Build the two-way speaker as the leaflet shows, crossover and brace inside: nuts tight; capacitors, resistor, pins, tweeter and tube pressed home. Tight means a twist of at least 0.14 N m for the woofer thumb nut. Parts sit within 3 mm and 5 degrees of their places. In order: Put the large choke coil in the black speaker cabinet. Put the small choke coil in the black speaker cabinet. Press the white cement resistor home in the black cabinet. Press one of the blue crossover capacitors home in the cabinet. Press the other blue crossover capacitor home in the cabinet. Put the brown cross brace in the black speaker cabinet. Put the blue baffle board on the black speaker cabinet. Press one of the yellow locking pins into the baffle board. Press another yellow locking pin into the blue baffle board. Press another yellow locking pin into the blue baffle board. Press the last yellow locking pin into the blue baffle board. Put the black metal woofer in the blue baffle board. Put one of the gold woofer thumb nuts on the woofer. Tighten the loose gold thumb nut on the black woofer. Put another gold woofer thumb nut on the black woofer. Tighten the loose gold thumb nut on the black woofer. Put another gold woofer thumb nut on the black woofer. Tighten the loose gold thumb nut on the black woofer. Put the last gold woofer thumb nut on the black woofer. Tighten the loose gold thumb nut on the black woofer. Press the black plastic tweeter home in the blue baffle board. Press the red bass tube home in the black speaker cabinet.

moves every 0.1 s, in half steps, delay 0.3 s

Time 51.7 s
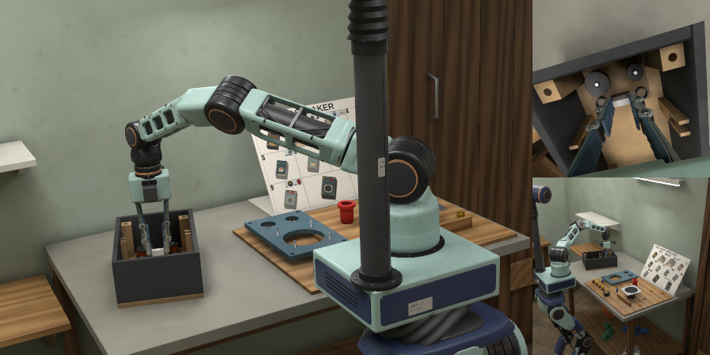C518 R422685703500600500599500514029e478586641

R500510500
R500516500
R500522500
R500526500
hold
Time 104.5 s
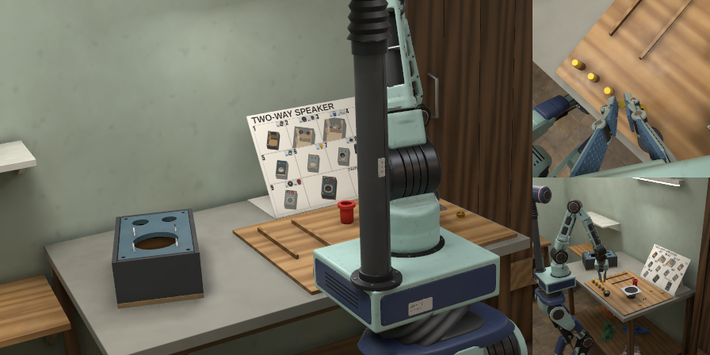C518 R546669684468594507518499598014e551529635

R384478522500510502500
R384482524500512502500
R384486524500512502500
R382486524500512502500
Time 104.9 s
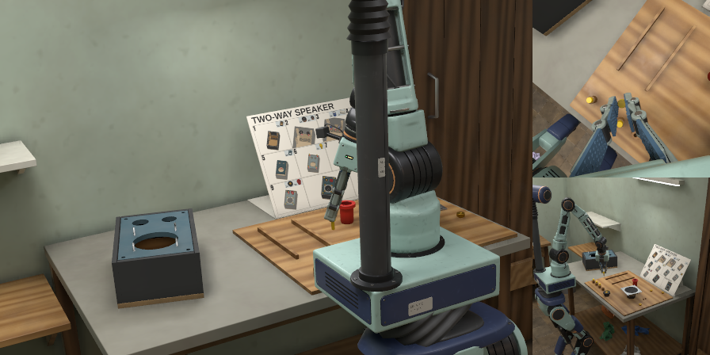C518 R525663689469595508524499597014e548527628

R382486524500512502500
R382486522500512502500
R386486522500510502500e442516504
R384486524500510502500e436520503
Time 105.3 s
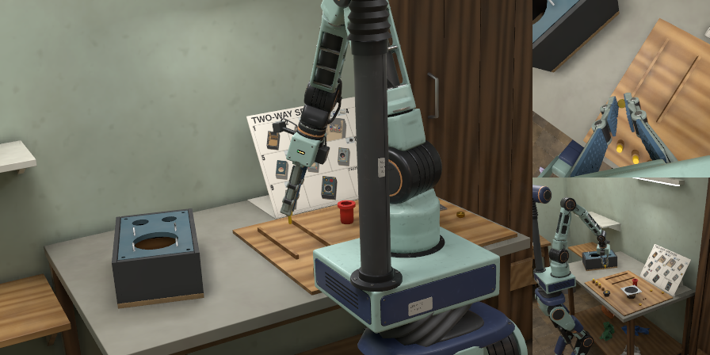C518 R500660694469595511532499595014e541529629

R382486524502512502500e434524503
R383486526502512502500e434528501
R384486524502512502500
R386486524500512502500
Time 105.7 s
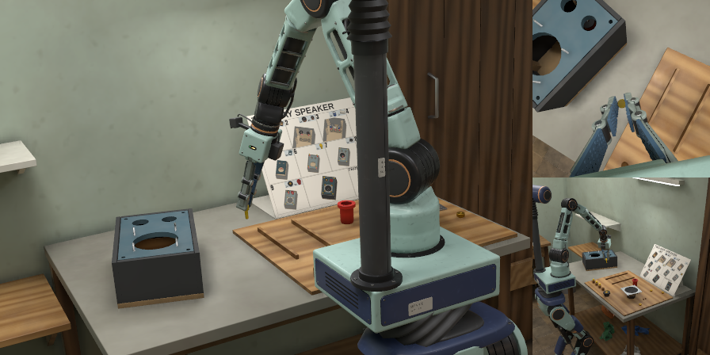C518 R474657699470594513539499592014e528532630

R384486524500510502500
R384486524502510502500
R384486524502510502500
R384486524502510502500e430562506
